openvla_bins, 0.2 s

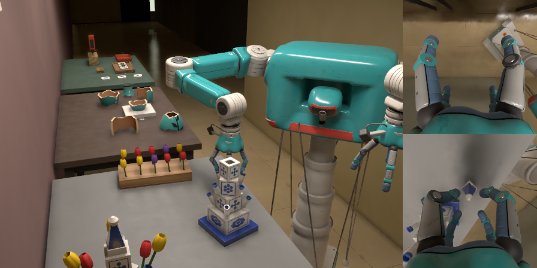R 85 113 1175, -1 92 40, 100 4 -8, 50, tips 0 -32 123, 32 0 123, 0 32 123, -32 0 124. L 433 89 871, 0 92 40, -89 -18 41, 126, tips 0 73 123, 73 0 123, 0 -73 123, -73 0 123. Base. Camera 679, 0 -92 -40

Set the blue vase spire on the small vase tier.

128 137 130 129 127 127 81 128 130 128 126 128 128 128 126 128 130 128 128 128 128 128 128 128 128 255 128 128 128 128 128 128 128 128 128 128 128 128 128 128 128
